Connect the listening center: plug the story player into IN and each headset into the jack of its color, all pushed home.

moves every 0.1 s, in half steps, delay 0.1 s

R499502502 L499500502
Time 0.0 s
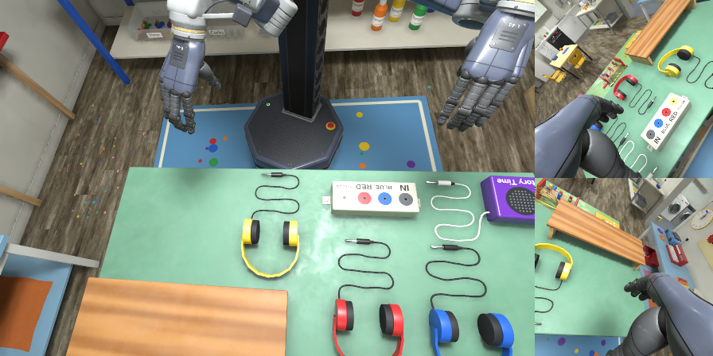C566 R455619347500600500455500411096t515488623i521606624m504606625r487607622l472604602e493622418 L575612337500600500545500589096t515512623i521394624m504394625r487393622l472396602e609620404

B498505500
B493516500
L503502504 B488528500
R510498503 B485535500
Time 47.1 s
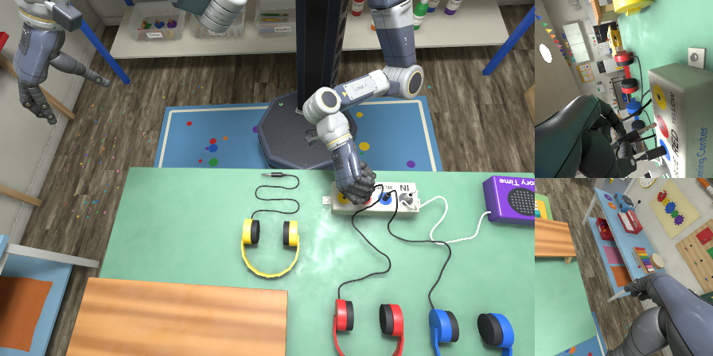C566 R401599340500600500422500437096t515488623i521606624m504606625r487607622l472604602e467597395 L548665311581546464539503592002t519467607i518444609m507455563r490457557l478458551e578666393

L501504498511498487500
L501504498510498489500
L500506500507500495500
L501510503
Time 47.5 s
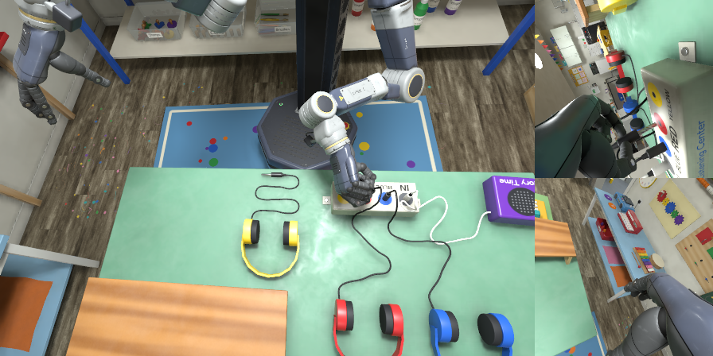C566 R401599340500600500422500437096t515488623i521606624m504606625r487607622l472604602e467597395 L548665311585542468538493592002t519467607i518444609m507455563r490457557l478458551e577665389

L501510503
L501510503e504500500
L496512504
L493514505
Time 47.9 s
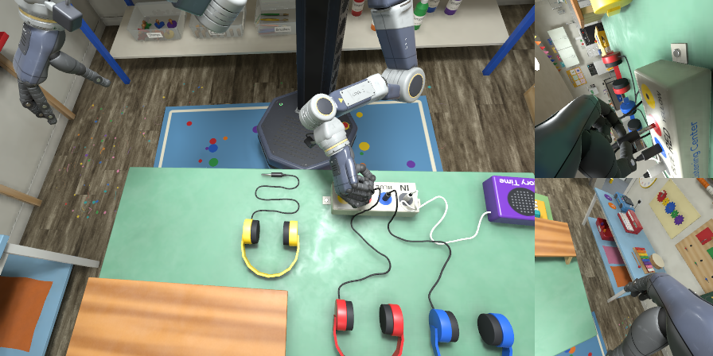C566 R401599340500600500422500437096t515488623i521606624m504606625r487607622l472604602e467597395 L548667311585542468538492592002t519467607i518444609m507455563r490457557l478458551e577665390

hold
hold
hold
hold
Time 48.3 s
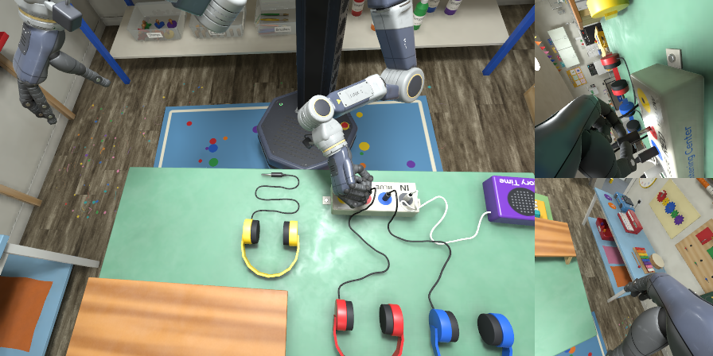C566 R401599340500600500422500437096t515488623i521606624m504606625r487607622l472604602e467597395 L547669311585542468538492592003t518467607i518443609m507455563r490457557l478458551e577665390

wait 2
L499506502t500494497i502507496m500500501r500501500l501501501
L499512502t500490495i502511494
L501518503t501487493i503514492
L501522503t501485491i503516490
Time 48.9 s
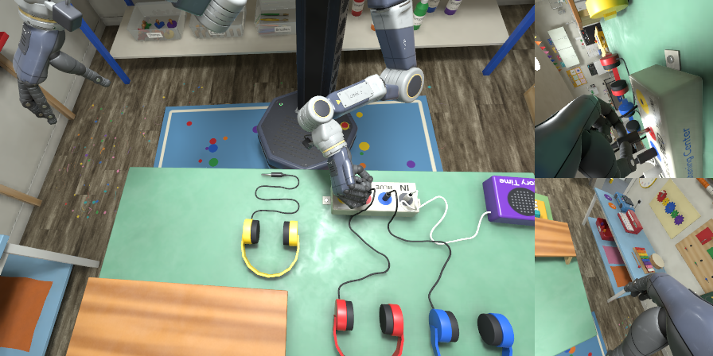C566 R401599340500600500422500437096t515488623i521606624m504606625r487607622l472604602e467597395 L547670311585542468538492592002t518466607i518443609m507455564r490457557l479459552e577665390

L501526503t502482489i504518488m500500499r500499499l500499499
L502530501t503480487i505520485
L502534501t504478485i505522483
L502536501t506475483i506524481
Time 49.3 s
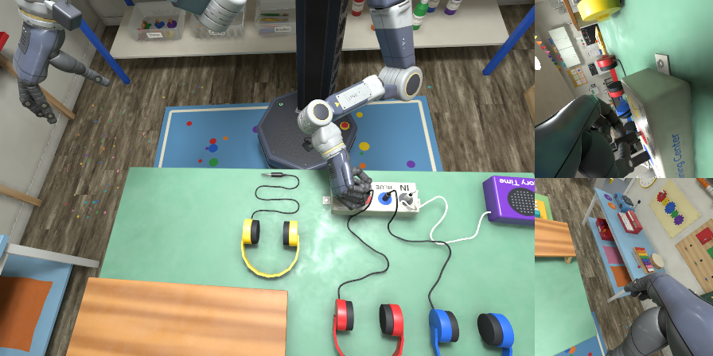C566 R401599341500600500422500437096t515488623i521606624m504606625r487607622l472604602e467597395 L547673312585542468538493592002t516466606i518443609m507455563r490457556l478458551e576666392

L502528501t506474482i506525480
L502522501
L502514501
L503504499
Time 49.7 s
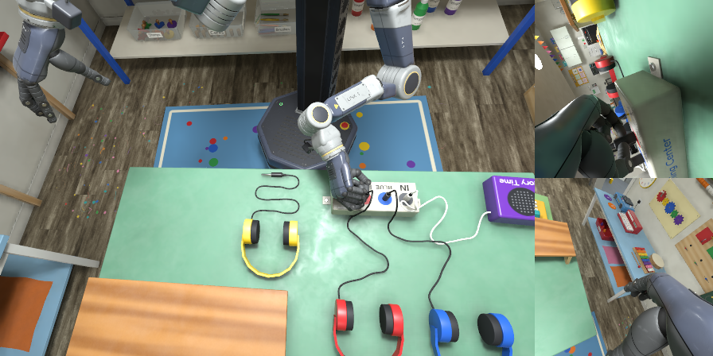C566 R401599341500600500422500437096t515488623i521606624m504606625r487607622l472604602e467597395 L547675312585542467538494592002t515466607i518443609m507455563r490457556l478458551e576667394

hold
L502504501
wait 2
L503500499t505478485i505522483
L503496499t504482489i504519487m500500499r499500499
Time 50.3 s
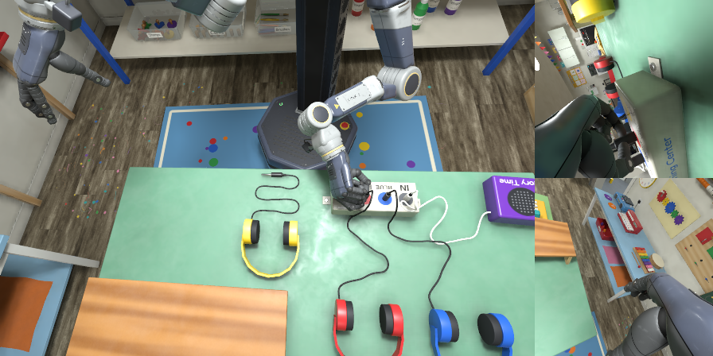C566 R401599340500600500422500437096t515488623i521606624m504606625r487607622l472604602e467597395 L547675312585542468539493592002t515466607i518443609m507455563r490457556l478458551e576667393

L503494499t503486492i503515490
L502492501t502489494i502512493
L502492501t502491495i502511494
Lt501492495i501510494
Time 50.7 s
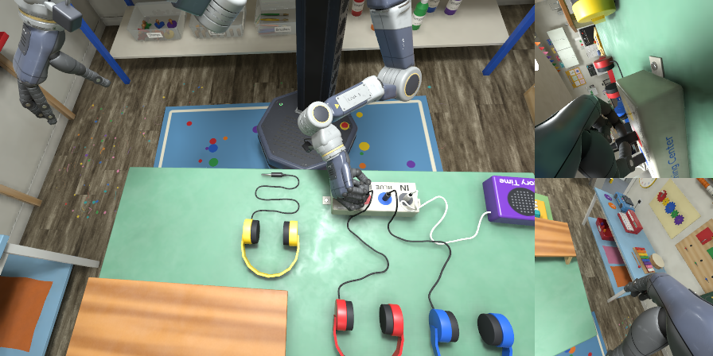C566 R401599340500600500422500437096t515488623i521606624m504606625r487607622l472604602e467597395 L547674312585542468539492592002t517466607i519443609m507455562r489457556l478458551e576667393

Lt500493496i500509494m500500501
Lt499493496
Lt499495497i501506496
Lt499498499i500502499m500500499
